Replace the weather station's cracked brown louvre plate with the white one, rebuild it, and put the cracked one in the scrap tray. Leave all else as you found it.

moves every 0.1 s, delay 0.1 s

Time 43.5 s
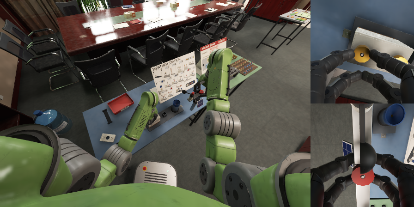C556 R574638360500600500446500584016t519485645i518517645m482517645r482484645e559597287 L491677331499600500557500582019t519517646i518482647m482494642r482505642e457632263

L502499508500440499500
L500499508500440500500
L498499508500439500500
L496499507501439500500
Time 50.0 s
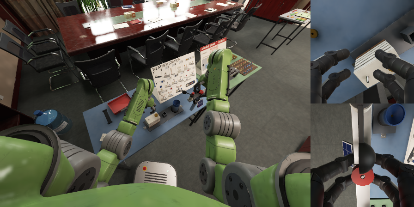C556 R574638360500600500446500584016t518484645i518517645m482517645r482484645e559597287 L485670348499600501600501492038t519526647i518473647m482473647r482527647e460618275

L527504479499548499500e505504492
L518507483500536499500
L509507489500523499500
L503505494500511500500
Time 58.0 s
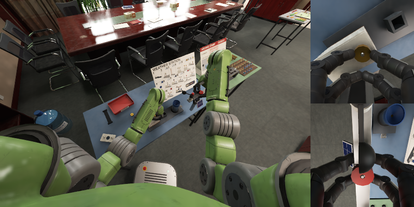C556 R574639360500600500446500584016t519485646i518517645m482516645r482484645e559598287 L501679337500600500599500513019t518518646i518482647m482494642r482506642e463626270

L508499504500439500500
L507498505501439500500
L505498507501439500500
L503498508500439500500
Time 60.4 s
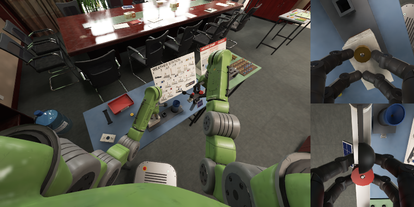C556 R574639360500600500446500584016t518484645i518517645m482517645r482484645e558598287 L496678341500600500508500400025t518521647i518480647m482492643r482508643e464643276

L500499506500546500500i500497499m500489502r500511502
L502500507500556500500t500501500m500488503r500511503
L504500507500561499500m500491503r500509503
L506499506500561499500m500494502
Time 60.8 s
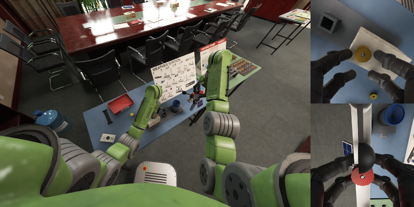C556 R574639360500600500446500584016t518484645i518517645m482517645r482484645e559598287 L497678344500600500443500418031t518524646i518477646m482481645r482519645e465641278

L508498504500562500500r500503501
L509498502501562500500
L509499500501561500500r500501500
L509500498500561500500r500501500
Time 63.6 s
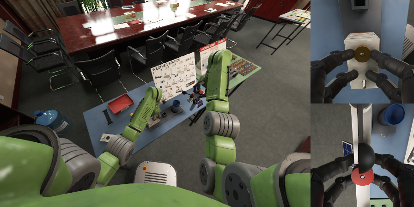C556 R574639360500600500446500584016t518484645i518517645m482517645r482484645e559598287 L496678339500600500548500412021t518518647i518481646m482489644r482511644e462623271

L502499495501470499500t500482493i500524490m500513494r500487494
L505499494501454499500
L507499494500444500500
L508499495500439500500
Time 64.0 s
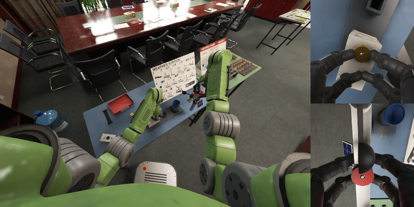C556 R574639360500600500446500584016t518484645i518517645m482517645r482484645e559598287 L498678338500600500584500446019t518517646i518482646m482494642r482506642e461625270

L509499497500438500500
L509499500500438500500
L509499502500438500500
L508499503500438500500
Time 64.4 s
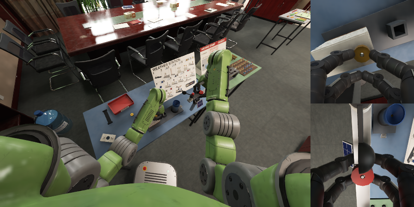C556 R574639360500600500446500584016t518484645i518517645m482517645r482484645e558598287 L502678337500600500595500531019t518517646i518482646m482494642r482506642e463629271

L507499505500438499500
L505499507500438499500
L503499508500438500500
L501499508500438500500
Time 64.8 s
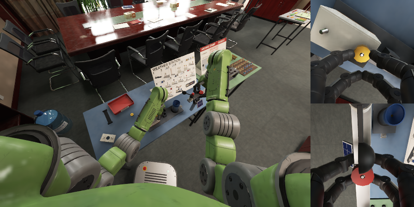C556 R574639360500600500446500584016t518484645i518517645m482517645r482484645e559598287 L505678340500600500535500594019t518517646i518482646m482494642r482506642e466632275

L499499508500438500500
L497499508500438500500
L495499507500438500500
L493499506500438500500
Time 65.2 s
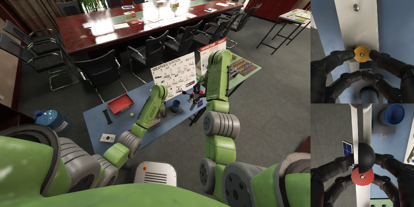C556 R574639360500600500446500584016t518484645i518517645m482517645r482484645e559598287 L505678344500600500448500586019t518517646i518482646m482494642r482506642e467635278

Rt501538475 L492499505500438500500
L491499503500438500500
L490499501500438500500
L490499498500438500500
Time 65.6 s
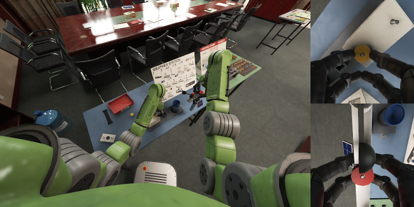C556 R574639360500600500446500584016t519485645i518517645m482517645r482484645e559598287 L501678346500600500401500513019t518517647i518482646m482494642r482506642e467637281

L490499497500438500500
L491499495500438500500
L492499493500438500500e496504496
L494499491500438500500
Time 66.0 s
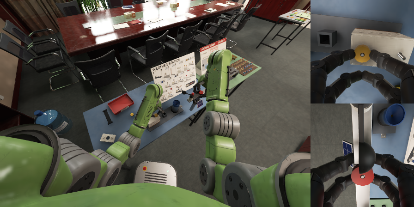C556 R574639360500600500446500584016t519485645i518517645m482517645r482484645e559598287 L498678345500600500421500439019t518517647i518482646m482494642r482506642e466640280

L495499490500440500500t500487495i501518493m500508496r500491496
L497499491500448500500t500496499i500506498m500503499r500497499
L499499493500459500500t500501500i500499500m500499500r500501500
L499499495500477500500t500501500m500499500r500501500
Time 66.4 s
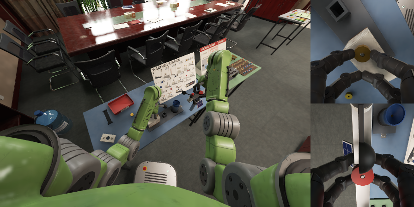C556 R574640360500600500446500584016t519485645i518517645m482517645r482484645e558598287 L496678342500600500499500400021t518518647i518481646m482494643r482506643e464643277

L499499498500494500500t500501500i500498500m500498500r500502500
L499499501500514500500t500502500i500498500m500498500r500502500
L499499504500530500500t500505500i500495500m500492501r500508501
L501500506500546500500t500505499i500496500m500489502r500511502
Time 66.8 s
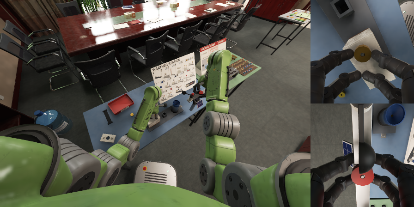C556 R574640360500600500446500584016t519485645i518517645m482517645r482484645e559598287 L496678342500600500499500400026t518521647i518479647m482491643r482509643e464644276

L502500507500556500500t500502500i500498500m500489503r500512503
L504499507501561500500m500492503
L506498506501561500500t500499500m500495502r500505502
L507499504500561500500m500497501r500503501
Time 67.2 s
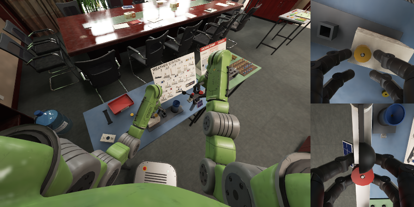C556 R574640360500600500446500584016t519485645i518517645m482517645r482484645e558598287 L497679345500600500427500432032t518524647i518476647m482479646r482521646e465641279

L508499503500561500500m500498500
L509499501501562500500
L509498498501562500500r500501500
L508499495500561500500
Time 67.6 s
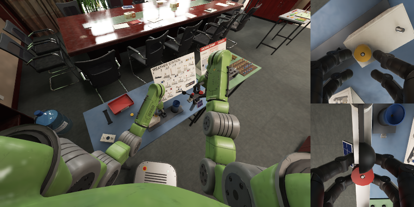C556 R574640360500600500446500584016t519485645i518517645m482517645r482484645e558598287 L501679346500600500401500514031t518523647i518476647m482477646r482523647e467638280

L508499494500561500500
L506499492500561500500
L505499491500561500500
L503499490500561499500
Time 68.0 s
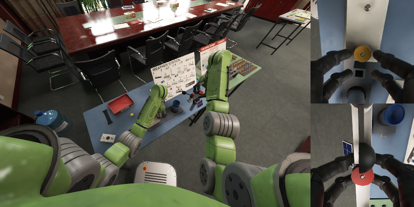C556 R574640360500600500446500584016t519485645i518517645m482517645r482484645e558598287 L504678344500600500448500586031t518523647i518476647m482477646r482523647e467635279

L501499489500562499500
L498500489500562500500
L496500489501561500500
L494499490500561500500
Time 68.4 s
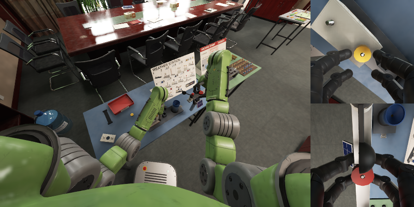C556 R574640360500600500446500584016t519485645i518517645m482517645r482484645e558598287 L505679340500600500534500594031t518523647i518476647m482477646r482523647e466633276

L493499492500562500500
L491499494500562500500
L490499495500561500500
L490499497500561500500
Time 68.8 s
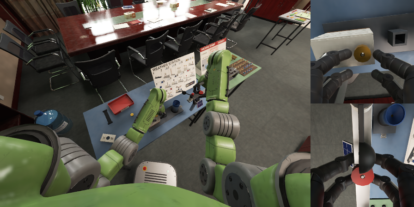C556 R574640360500600500446500584016t519485645i518517645m482517645r482484645e558598287 L502678337500600500595500532031t518523647i518476647m482477646r482523647e464630272

L489500499500562500500
L489500502501562500500
L491499504500560500500t500497500i500503500m500502500r500497500
L493499504500551500500t500495500i500505500m500504500r500495500
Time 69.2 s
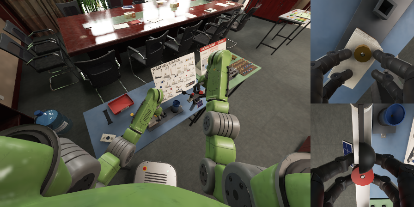C556 R574640360500600500446500584016t519485645i518517645m482517645r482484645e559598287 L498679338500600500585500447031t518523647i518476647m482477646r482523647e462627270

L495499504500540500500t500495500i500505500m500504500r500495500
L497499502500523500500t500495500i500505500m500505500r500495500
Lt500499500i500501500m500504500r500495500
L499499499t500496498i500505498m500503499r500497499
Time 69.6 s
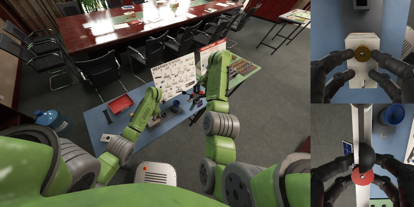C556 R574640360500600500446500584016t519485645i518517645m482517645r482484645e558598287 L496678339500600500550500414024t518520647i518480647m482482646r482518647e461624271

L499500499501500500500t500490496i500514495m500510496r500489496
Lt500484493i500522491m500518492r500482491
Lt500482493i500524490m500518492r500481491
L500499498500497500500t500482493i500524490r500488494
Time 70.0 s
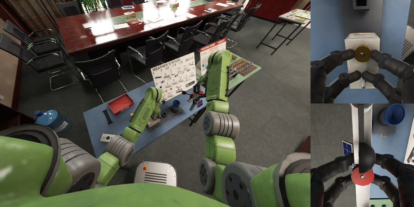C556 R574640360500600500446500584016t519485645i518517645m482517645r482484645e559598287 L496679339500600500550500413021t518519646i518481646m482493642r482505642e461624270

L501499497500485500500t500484494i500520492m500507497r500493497
L503498496500470500500t500490497i500514496m500500501r500500501
L505498494500455500500t500492498i500511497m500498502r500502502
Rt499538475m500448456 L507499494500444499500t500491497i500513495m500500501r500500501
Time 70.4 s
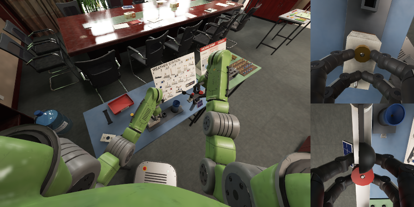C556 R574640360500600500446500584016t519485645i518517645m482517645r482484645e558598287 L497678338500600500573500432021t518518647i518481647m482493643r482506643e462625270

L508499495500439499500t501489496i500516494m500503498r500497498
L509499497500438500500t501488495i500518493m500506497r500494497
L509499499500438500500t500486494i500520492m500508496r500493496
L509499502500438500500t500485494i500522491m500509496r500491496
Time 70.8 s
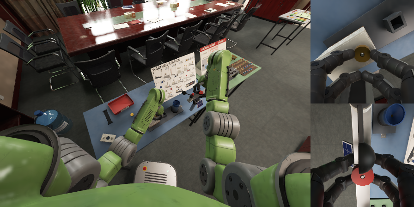C556 R574640360500600500446500584016t518484645i518517645m482517645r482484645e559598287 L501678337500600500600500501020t518518647i518482647m482493643r482506643e463629271

L508499504500438500500t500483493i500524489m500510495r500490495
L507499505500438500500m500510495
L505499507500438500500t500484493
L503499508500438500500
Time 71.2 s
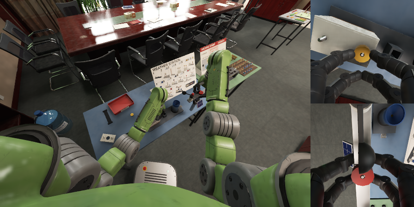C556 R574640360500600500446500584016t518484645i518517645m482517645r482484645e559598287 L504678339500600500562500579019t518517646i518482646m482494642r482505642e465632274

L501499508501439500500
L499498509501439500500
L497498508500438500500
L495499508500438499500
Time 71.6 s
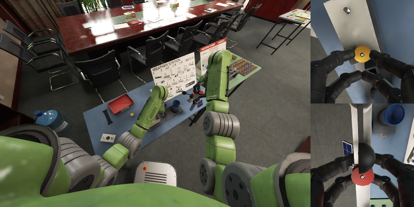C556 R574640360500600500446500584016t518484645i518517645m482517645r482484645e559598287 L505678343500600500467500594019t518517646i518482646m482494642r482505642e467635278

L493499506500438500500
L491498505500438500500
L490499503500438500500
L490499501500438500500
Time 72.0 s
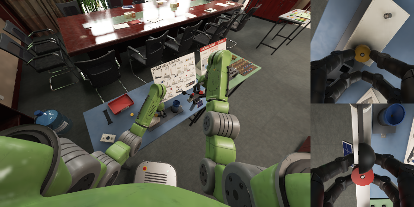C556 R574640360500600500446500584016t518484645i518517645m482517645r482484645e559598287 L502678346500600500406500533019t518517646i518482646m482494642r482505642e467637280

L490498498500438500500
L490498496500438500500
L491499494500439500500
L492499493500438500500
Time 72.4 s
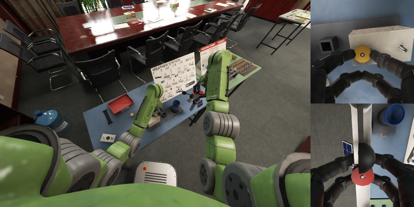C556 R574640360500600500446500584016t518484645i518517645m482517645r482484645e559598287 L498678345500600500415500447019t518518646i518482646m482494642r482505642e466640280

L494498491500438500500
L495498490500440500500t500487495i500518493m500508496r500492496
L497499491500448500500t500496499i500506498m500503499r500497499
L499499493500459500500t500501500i500499500m500499500r500501500
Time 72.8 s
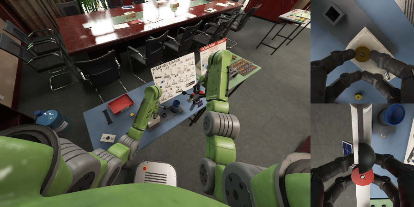C556 R574640360500600500446500584016t518484645i518517645m482517645r482484645e558598287 L496678342500600501486501401020t518518647i518482646m482494642r482505642e464643277

L499499495499477500500t500501500m500499500r500501500
L499499498499494500500t500501500i500498500m500498500r500502500
L499499501500514500500t500502500i500498500m500498500r500502500
L499500504500531500500t500505500i500495500m500492501r500508501
